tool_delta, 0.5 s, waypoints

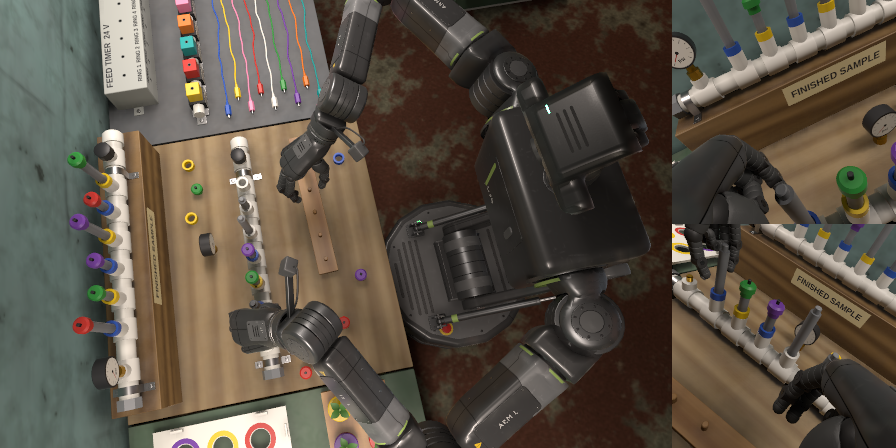R -53 880 328, 11 97 -22, -90 0 -43, 42, tips 15 18 124, 24 75 125, 6 75 125, -10 40 66, -21 39 59. L -148 869 77, -6 96 28, 98 0 19, 23, tips 15 -20 124, 15 -74 126, 7 -44 72, -10 -41 63, -22 -40 56. Base. Camera 991, 0 96 28, 100 0 0

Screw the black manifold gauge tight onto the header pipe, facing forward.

R500500500t500500500i500499500m500500500r500500499l500500500 L556479441500488501501t500501500m500500502r500500502l500500503 B500500500
